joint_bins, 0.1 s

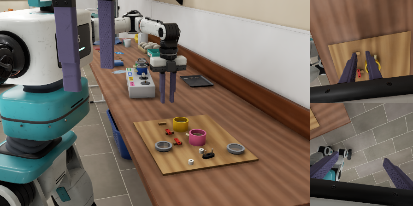R joints -10 127 37 96 -49 107 -152, 357 -362 392, 0 0 -100, 0 -100 0, 128. L joints 92 74 -91 126 91 -91 -10, 355 315 105, 0 1 -100, 88 48 0, 25. Torso joints 362. Base. Camera 574 -839 531, -21 91 -35, 97 23 1

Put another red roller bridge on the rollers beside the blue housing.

128 128 128 128 128 128 128 255 125 112 128 125 126 129 143 49 128 128 128 128
